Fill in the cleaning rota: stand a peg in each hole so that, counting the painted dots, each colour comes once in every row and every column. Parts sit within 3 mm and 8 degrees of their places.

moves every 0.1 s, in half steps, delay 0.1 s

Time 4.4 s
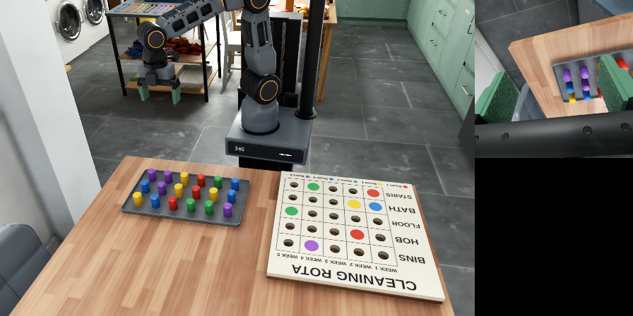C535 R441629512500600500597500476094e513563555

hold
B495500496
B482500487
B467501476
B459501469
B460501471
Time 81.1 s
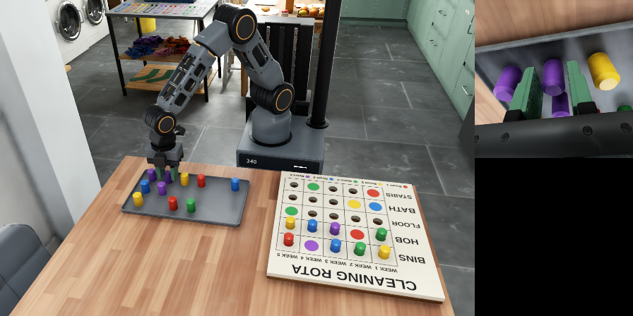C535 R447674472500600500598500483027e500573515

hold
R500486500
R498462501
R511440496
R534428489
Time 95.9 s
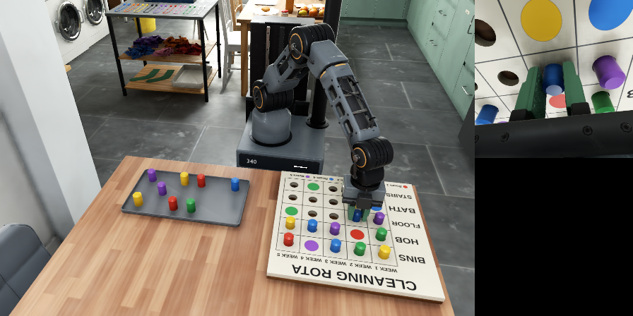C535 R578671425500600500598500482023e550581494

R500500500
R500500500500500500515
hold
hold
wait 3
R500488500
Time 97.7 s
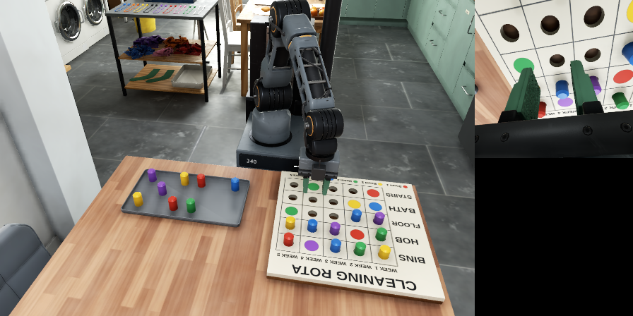C535 R549657437501600500598499482038e536568511

R403502538
R403500538
R403500538
R403500538
R403502538
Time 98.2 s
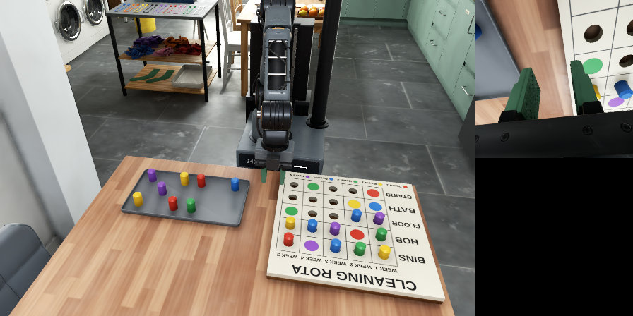C535 R522657447501600500598499482038e529565520

R403502538
R403502538
R403504538
R403508538
R405512537
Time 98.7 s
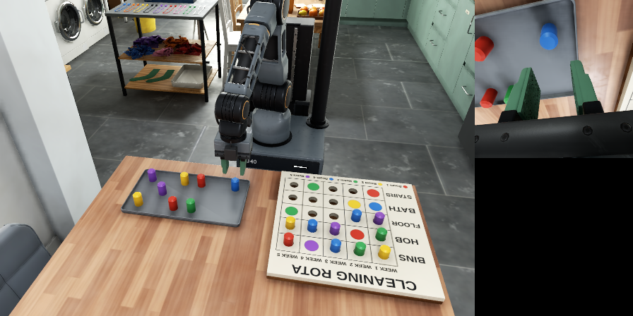C535 R496658458501600499598499482038e524564525

R408518534
R423526528
R449532519
R472526510501498502500
hold
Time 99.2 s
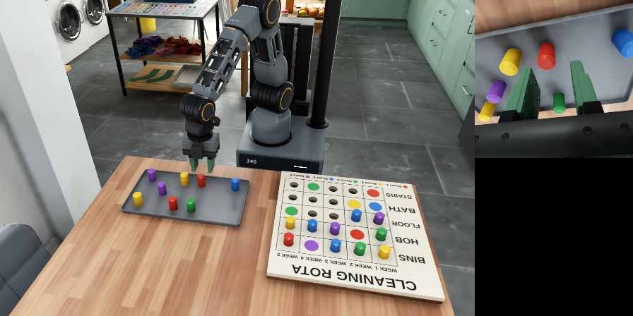C535 R474663467501600500598499482038e517566522

hold
hold
R500520500
R499538498
R499542498
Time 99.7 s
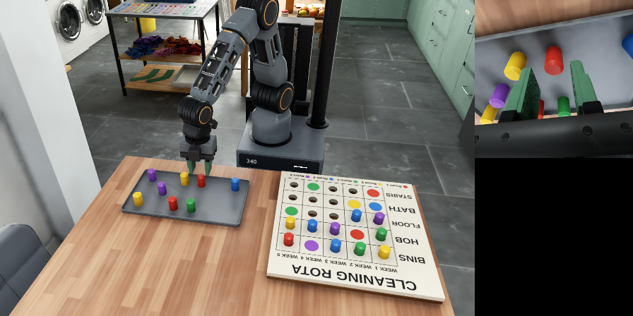C535 R473668467500600500598500483038e514567519

R500536500
R501520502
hold
hold
hold
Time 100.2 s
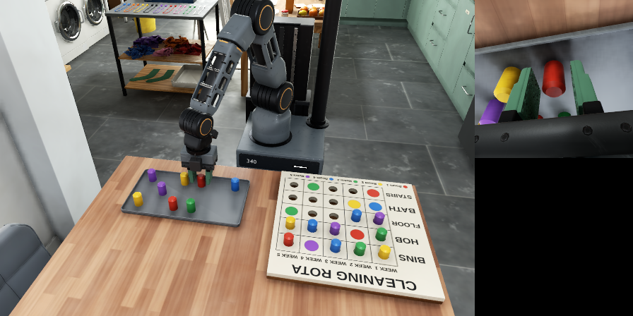C535 R473674467500600500598500483038e512568517

R499500498500500500462
hold
R500500500
hold
hold
hold
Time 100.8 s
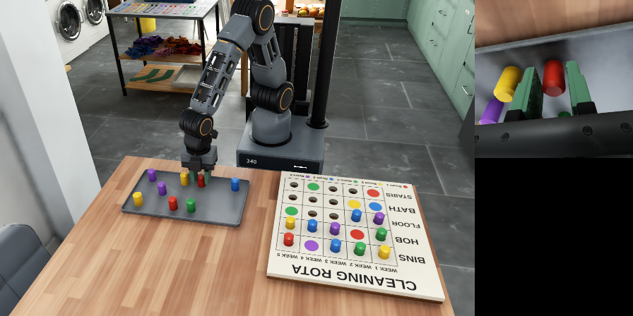C535 R473674467500600500598500483026e512568517

hold
hold
R500496500
R500476500
R502454499
R519436493
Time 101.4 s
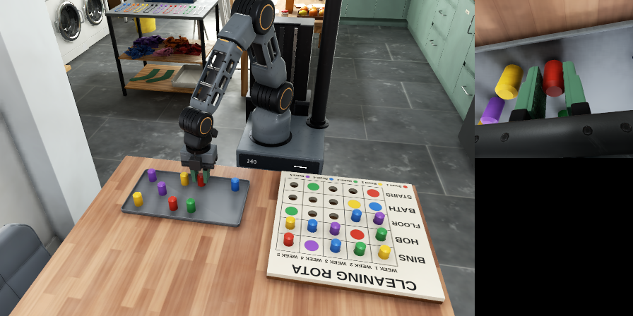C535 R473672467500600500598500483023e513568518

R541428483
R564444472
R582466463
R594484459
R598494460
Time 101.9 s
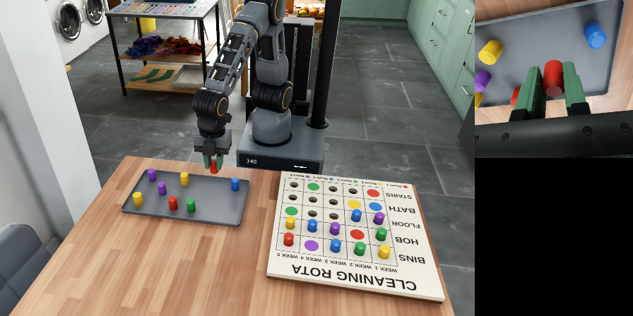C535 R486656461499600500598501482023e522564525

R596500460
R595500458
R597502458
R598502460
R598502460499502498500
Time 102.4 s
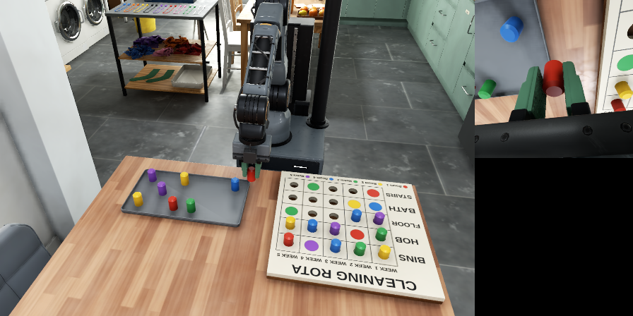C535 R516655449499600500598501483023e528565521

R598502460
R597502458
R597502458
R597504458
R596508460
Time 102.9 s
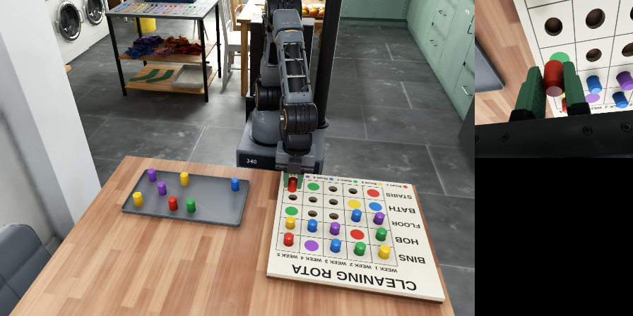C535 R540655438500600500598500482023e534567514

R592518462
R585526464
R561534473
R535538485
R514526493
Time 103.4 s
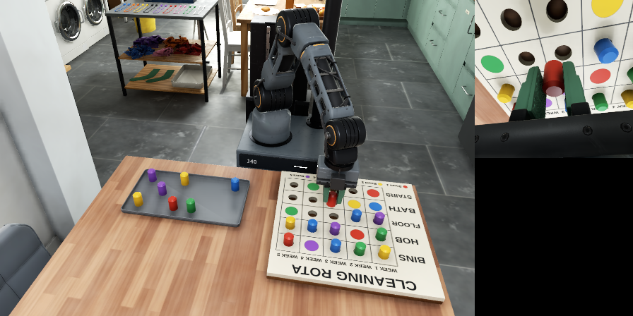C535 R563660429500600501598500482023e542574502

hold
hold
hold
R499514498
R499526498
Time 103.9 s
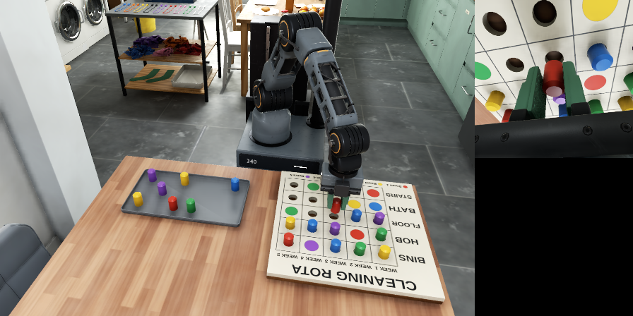C535 R565664428500600500598500482023e543575500

R500528500
R500522500
R500520500
R500518500
hold
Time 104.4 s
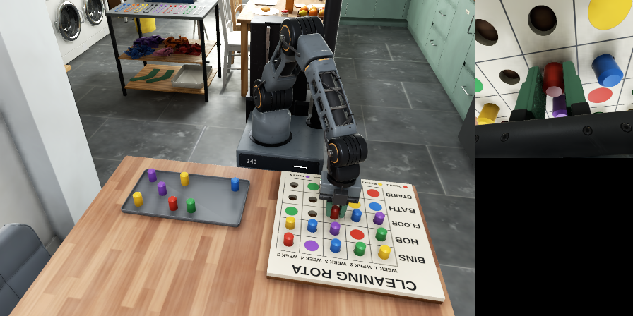C535 R565671428500600500598500482023e544577497

hold
hold
R500500500500500500515
hold
hold
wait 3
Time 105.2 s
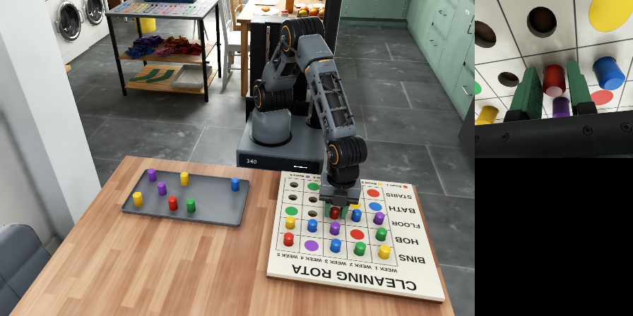C535 R565671428500600500598500482035e544577497

R500496500
R500478500
R494458502
R472446510
R444446521
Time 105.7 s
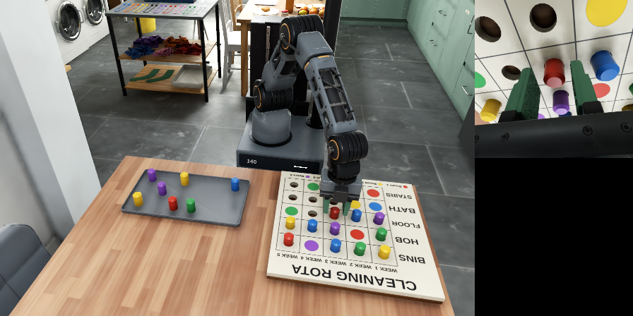C535 R564666428500600500598500482038e544576499

R422462531
R411480535
R405492537
R403496538
R405500537
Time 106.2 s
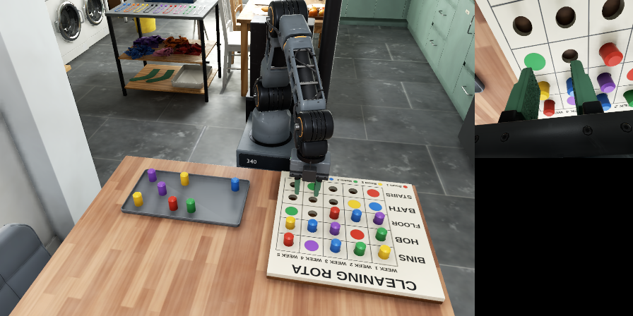C535 R543658436501600500598499482038e535568511

R405502537
R405500537
R404500540
R404500540
R405502537
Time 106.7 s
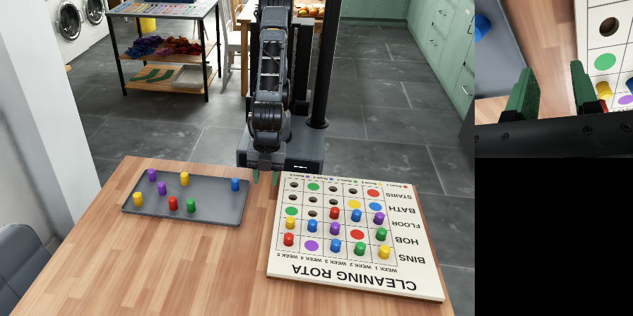C535 R517657447501600500598499482038e528565520

R404502535
R403500538
R403502538
R403504538
R404506535
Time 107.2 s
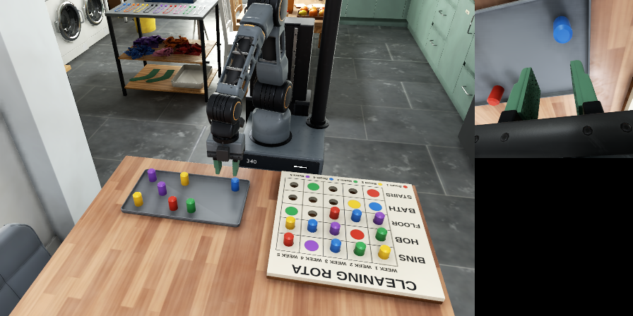C535 R491658458501600500598499482038e522565523

R405508537501498502500
R407514536
R414522534
R436528524
R462530514
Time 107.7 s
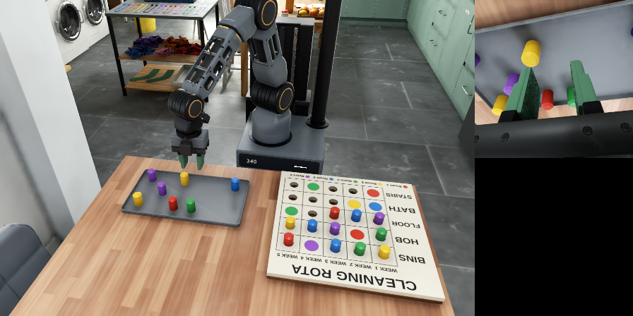C535 R466661468501600500598499483038e514567522

R482520504
hold
R498500501
hold
R500502500
R499518498
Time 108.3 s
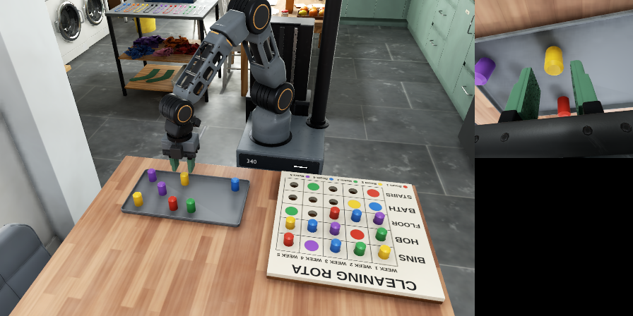C535 R460665470500600500598500483038e510568520

R499534498
R499540498
R500534500
R501520502
hold
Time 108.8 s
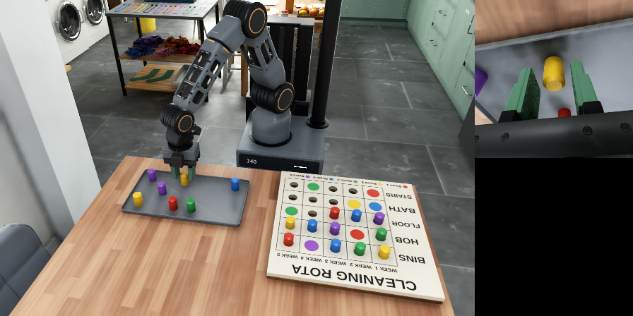C535 R460673469500600500598500483038e507570516

hold
hold
R499500498500500500462
hold
R500500500
hold
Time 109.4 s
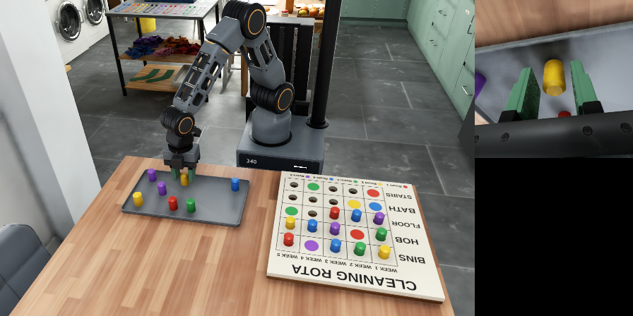C535 R460674469500600500598500483038e506570516

hold
hold
hold
hold
R500486500
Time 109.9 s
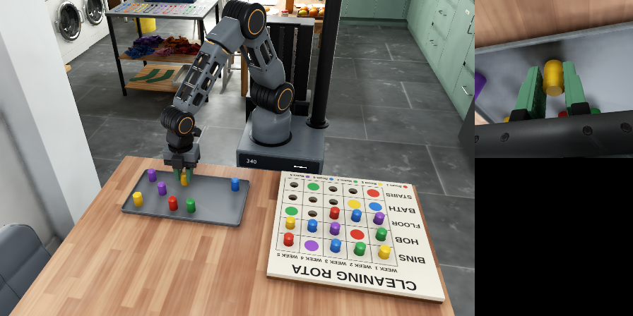C535 R460674470500600500598500483023e507570516

R500464500
R511444496
R527430488
R551436477
R576456468
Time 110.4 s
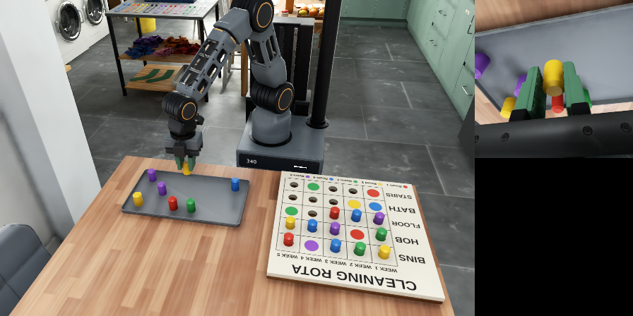C535 R464660468500600500598500482023e512567521

R589476463
R594490461
R595498458
R595500458
R596500460
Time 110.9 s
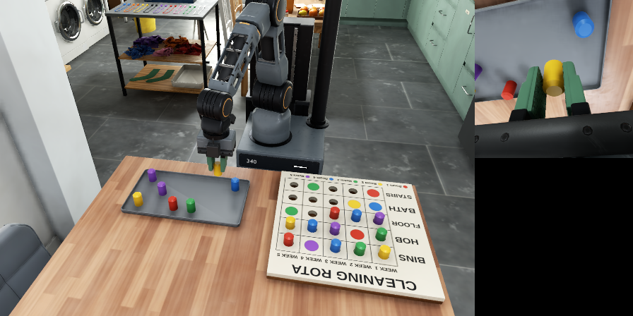C535 R489655457499600500598501483023e522565523

R596502460
R595502458
R595502458
R595502458499502498500
R595502458
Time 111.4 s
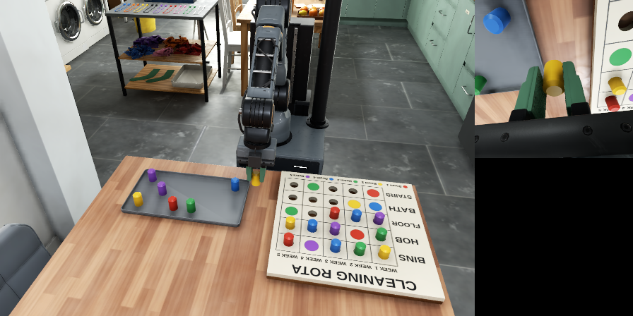C535 R516655446500600500598500482023e527565520

R595502458
R595504458
R594512459
R591522462
R574530469
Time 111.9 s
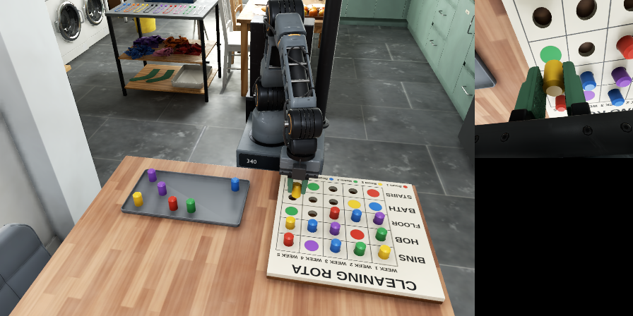C535 R542657434500600500598500482023e534568511

R546538479
R522532490
R508516497
hold
hold
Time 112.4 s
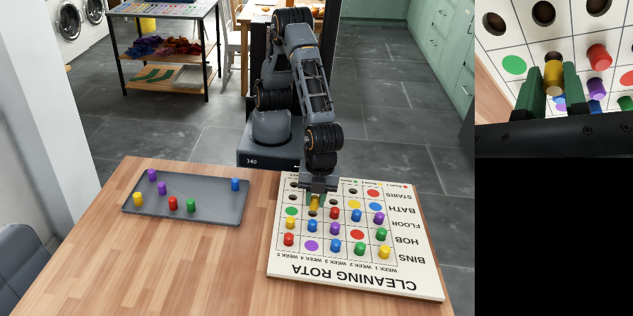C535 R551663431500600500598500482023e538572503

hold
R499512498
R497524497
R497528499
R500524500
R500520500
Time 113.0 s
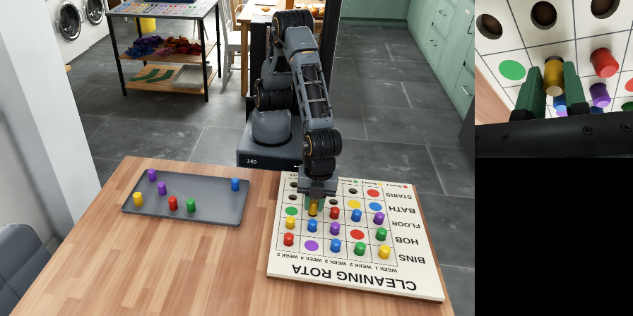C535 R551668430500600500598500482023e538573501

R500516500
R500508500
hold
hold
R500502500500500500515
hold
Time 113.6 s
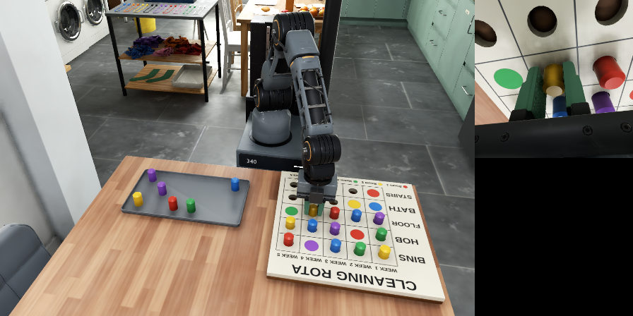C535 R551671430500600500598500482023e539574500

hold
hold
hold
hold
R500486500
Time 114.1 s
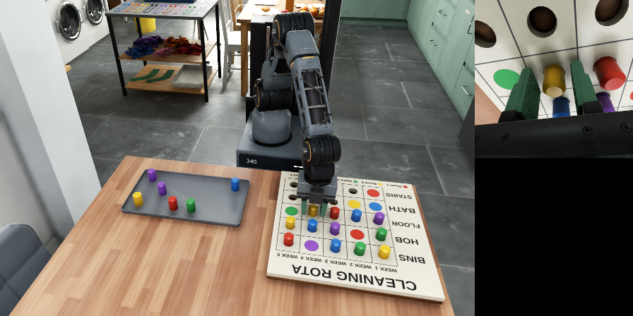C535 R551671430500600500598500482038e539575500

R500462500
R480448503
R448444504
R420454508
R404472510
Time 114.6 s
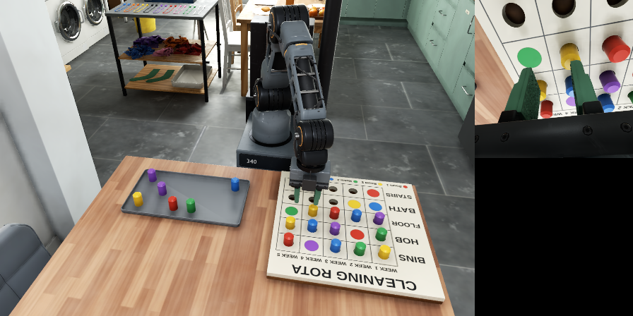C535 R543660431501600500598499482038e536571505

R396488513
R393498512
R393500512
R393500512
R393500512
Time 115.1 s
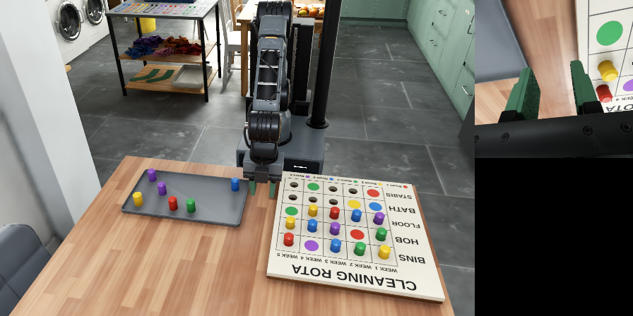C535 R514657435501600500598499482038e527569509

R393502512
R393504512
R393508512
R395512511501498502500
R397518510
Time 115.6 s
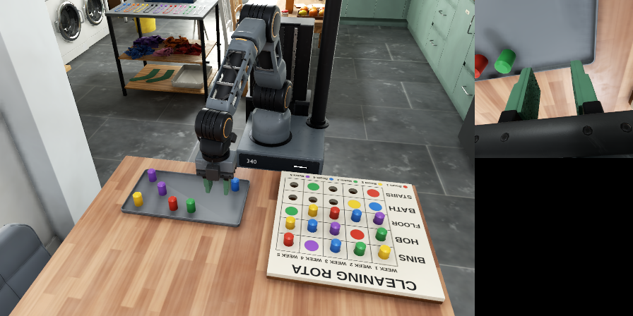C535 R485658438501600500598499482038e517571508

R416524510
R443532506
R469528503
hold
hold
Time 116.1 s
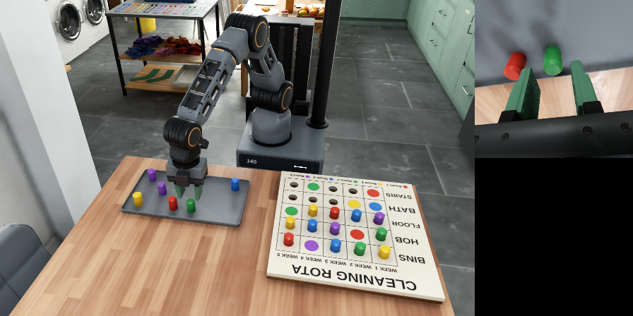C535 R468665440500600500598500483038e508576504

hold
hold
R499520498
R497538499
R498542501
